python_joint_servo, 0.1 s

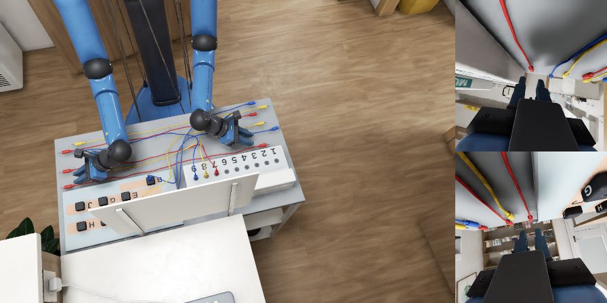R joints -5 19 71 -53 -94 -86, 553 -349 64, 1 -80 -60, 100 0 2, 19. L joints -15 11 82 -53 -91 -91, 536 281 58, 20 77 -60, -97 25 -1, 25. Torso joints 720. Base. Camera 1074 27 1248, -39 12 -91, 24 97 3
right.servo_j([-0.095, 0.337, 1.241, -0.921, -1.641, -1.507])
right.gripper.move(0.019)
left.servo_j([-0.256, 0.191, 1.424, -0.929, -1.595, -1.593])
left.gripper.move(0.025)
torso.move(0.720)
base.move(0.000, 0.000, 0.000)

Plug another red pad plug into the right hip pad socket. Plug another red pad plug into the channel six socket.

right.servo_j([-0.102, 0.351, 1.171, -0.945, -1.623, -1.473])
left.servo_j([-0.266, 0.194, 1.390, -0.959, -1.583, -1.575])
